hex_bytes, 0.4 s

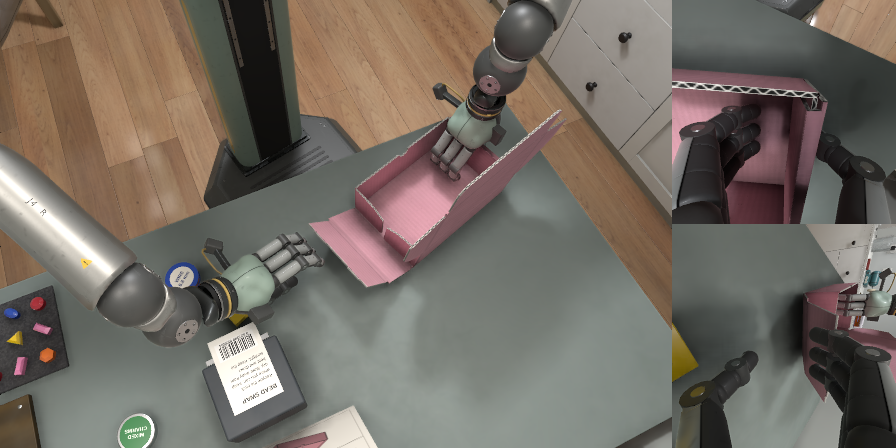R -64 772 278, 65 58 49, 43 -81 40, 55, tips 0 -37 145, 23 35 147, 0 35 147, -23 35 147. L 236 816 518, -3 100 -2, 76 4 64, 50, tips 0 35 145, 23 -33 147, 0 -33 146, -23 -33 146. Base. Camera 835, 0 91 42, 100 0 0

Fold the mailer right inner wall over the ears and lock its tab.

7F080E7FF8008008009058008008008008008008008008008008008008008008008008008008CA80080080080080080080080080080080E80B800800800
